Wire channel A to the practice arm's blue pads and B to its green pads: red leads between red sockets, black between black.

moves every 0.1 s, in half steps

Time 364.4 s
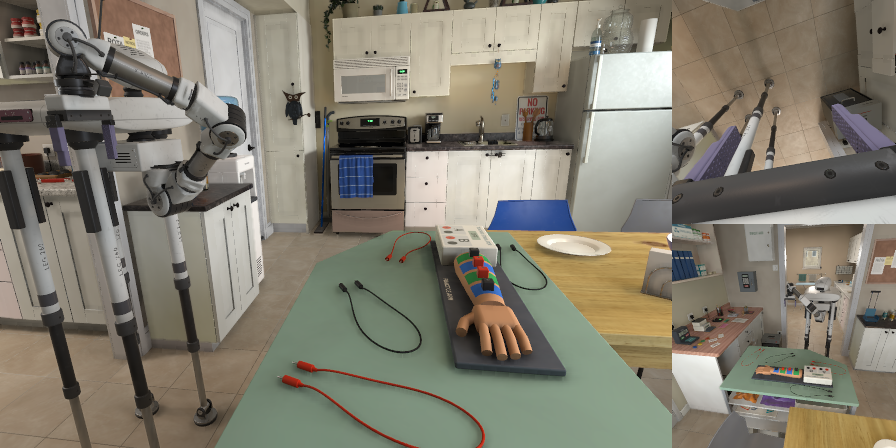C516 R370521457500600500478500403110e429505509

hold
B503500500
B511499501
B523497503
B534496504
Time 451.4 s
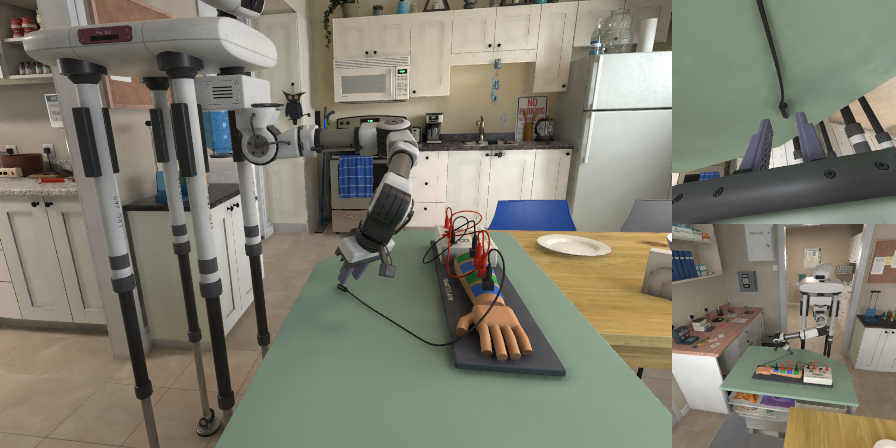C516 R502590455467582547418500442029e537517513

R486536522
R491528516
R493520510
R498512506
hold
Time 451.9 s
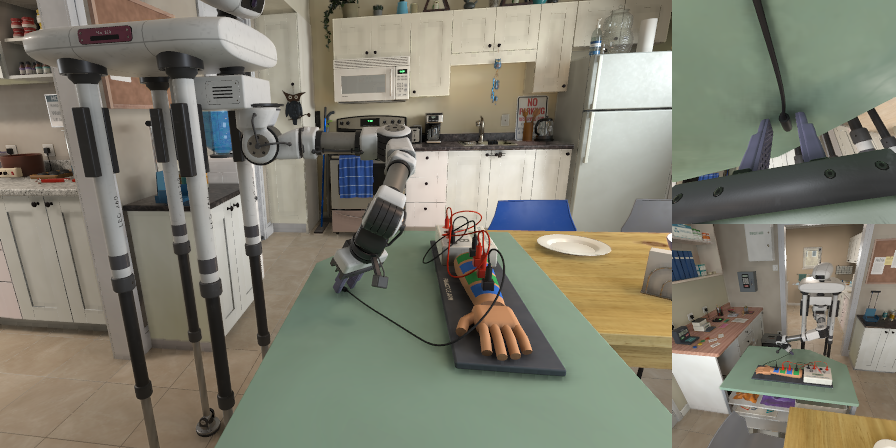C516 R500597459467582547418500442029e537520515

R499504502500500500471
hold
hold
hold
R498504499500500500500
hold
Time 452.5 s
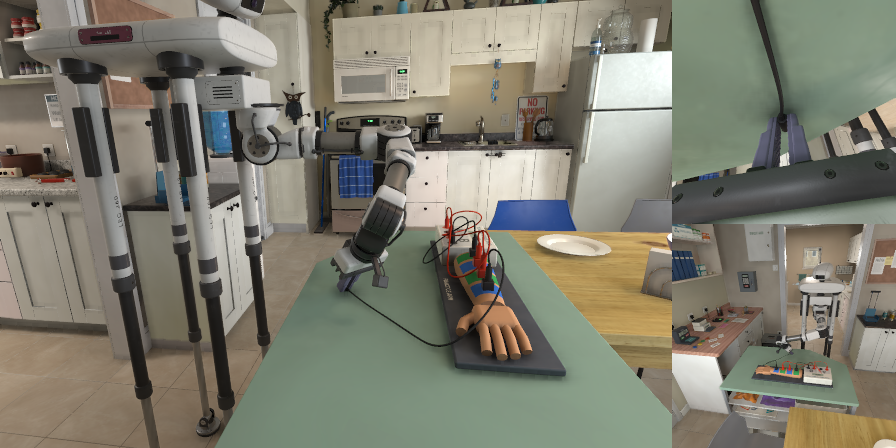C516 R500597459467582547418500442010e537520515

R498504499
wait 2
R499488502
R503468503498500499500
R519438512492496494500
R535418524482492486500e501430570
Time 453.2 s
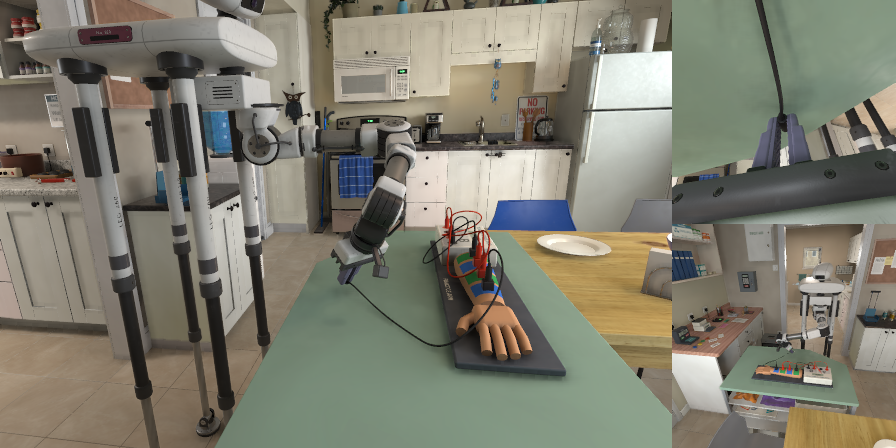C516 R501590460468584544419500442010e537516519

R560416543471488477500
R581424559461484468500
R597434568456482461500
R602442572453480458500
R604446573454480454500
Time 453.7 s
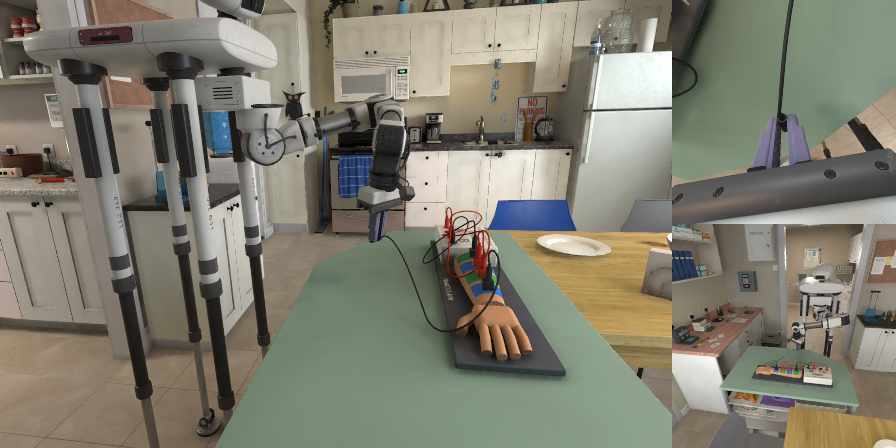C516 R522571474492599508428500430010e529498558

R606446573458480451500
R608450574458480450500
R609454577459478448500
R611464580460478446500
R613478581462478442500
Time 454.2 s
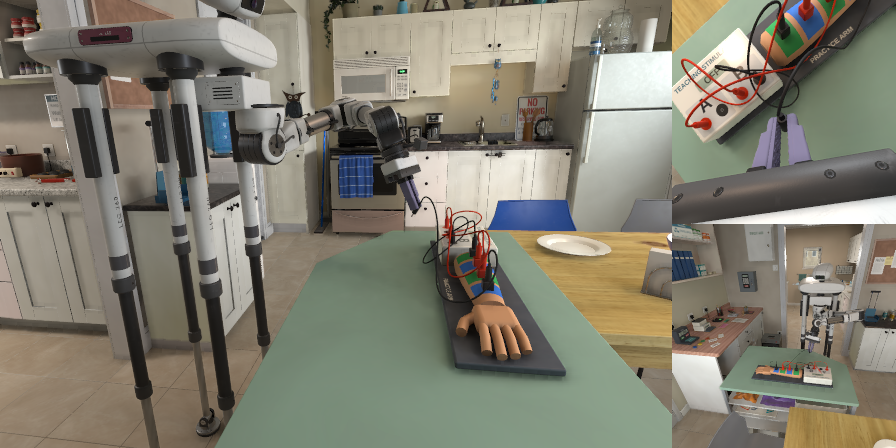C516 R551559494538589474443500418010e503500596

R610500578464478441500e406610582
R602522572468480443500
R577548555477484457500
R546566535487490475500
R522562516494494489500
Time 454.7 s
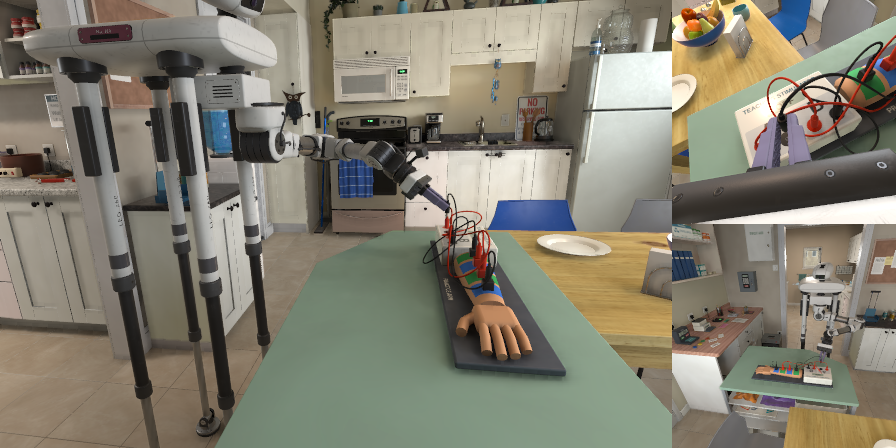C516 R573565509574557464456500410010e484530609

R507546505498498495500
R502524501
hold
hold
hold
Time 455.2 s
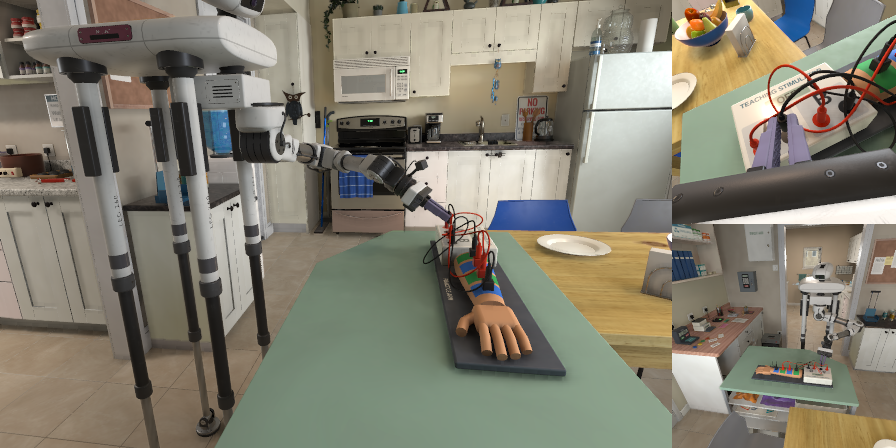C516 R574571510575555464457500410010e482536608

R498508499497500501500
R498514499493500501500
R500514500
R500512500
R500510500
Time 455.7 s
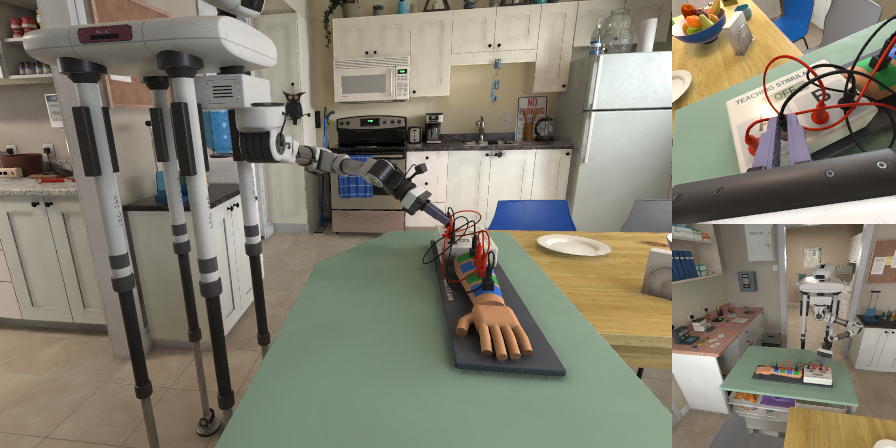C516 R574574510575554462457497410010e481539608

R500510500
R500510500
R500510500
R500508500
hold
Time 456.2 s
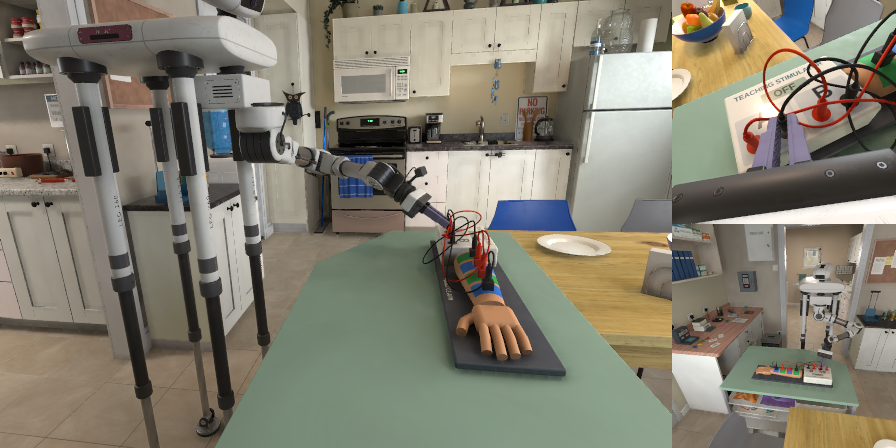C516 R574576510575554462457498410010e481541608

hold
hold
R500508500
R500516500
R501520498501500503500
R503522499
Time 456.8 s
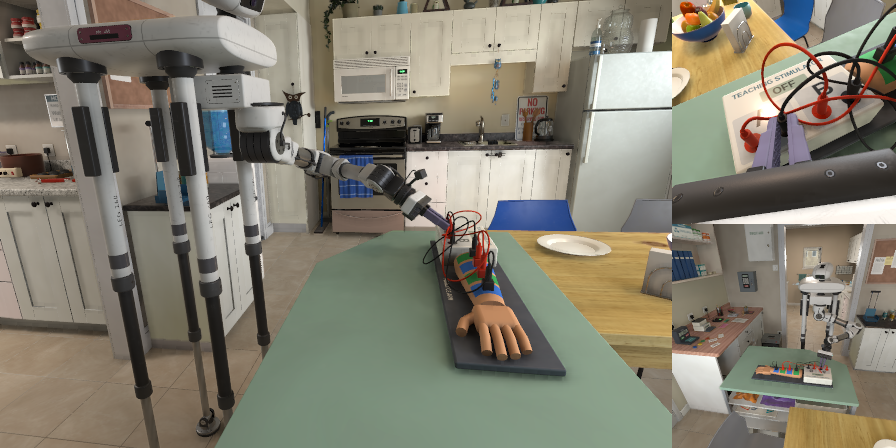C516 R574578510575554463457498410010e480542608

hold
R503518499
hold
hold
R503522499501500507500
R503524499
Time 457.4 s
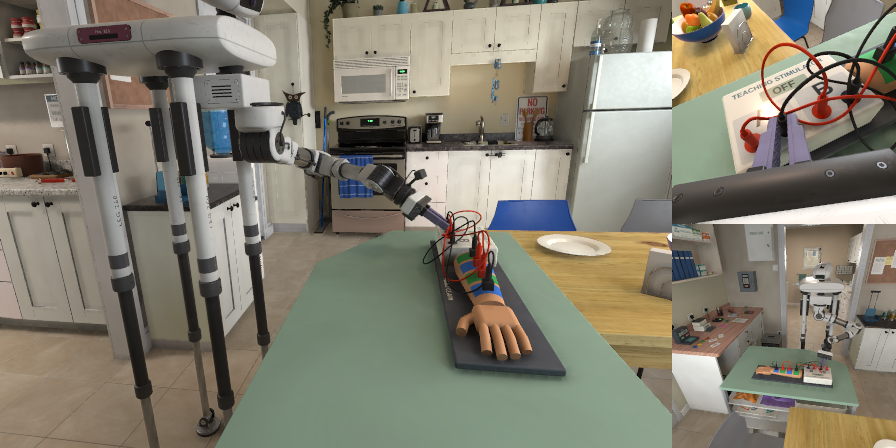C516 R574578510575554462456498410010e480542608

hold
hold
R501512498500498504500
R500502500499498502500
R500500500
hold
